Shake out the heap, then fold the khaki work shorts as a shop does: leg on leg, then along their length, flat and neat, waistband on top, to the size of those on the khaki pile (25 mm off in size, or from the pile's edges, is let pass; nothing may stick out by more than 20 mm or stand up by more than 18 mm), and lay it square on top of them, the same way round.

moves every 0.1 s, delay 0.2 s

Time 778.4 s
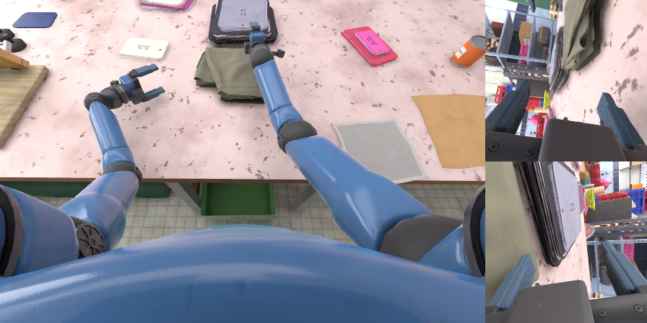C564 R508629451491528596498404528090e532616317 L417640408573514566490599490090e413630300 E500564

R501516493
R502517498
R502513500
R502510500
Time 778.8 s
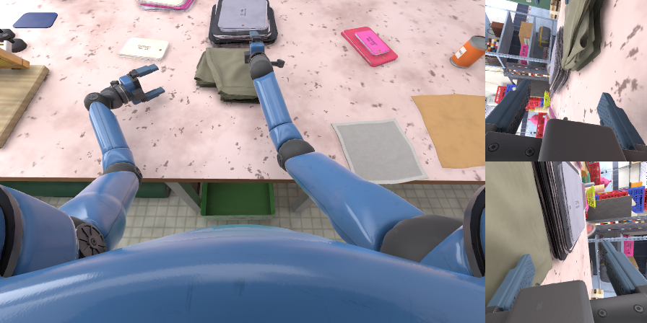C564 R508635446492527596498404527090e533622312 L417640408573514566490599490090e413630299 E500564

R501506499
R501503499
hold
hold
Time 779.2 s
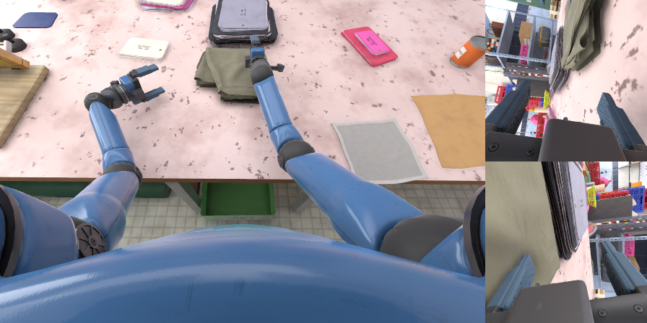C564 R509638446492527596498404527089e533622312 L417640408573514566490599490090e413630300 E500564

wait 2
R500495500
R501489500
R505484499500497500500
R510481497500494500500
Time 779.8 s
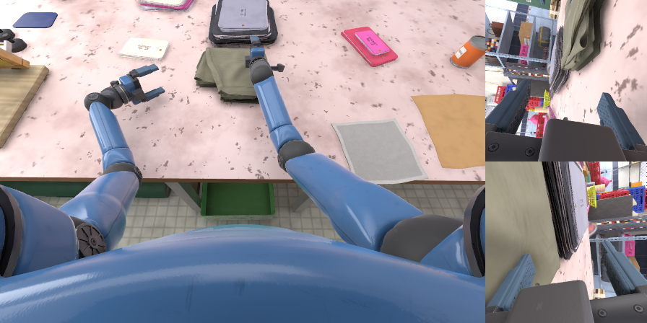C564 R509636446492527596498404527090e533622312 L417640408573514566490599490090e413630300 E500564

R517482494500491500500
R523486491500489500500
R526493490501489500500
R528499489502489501500
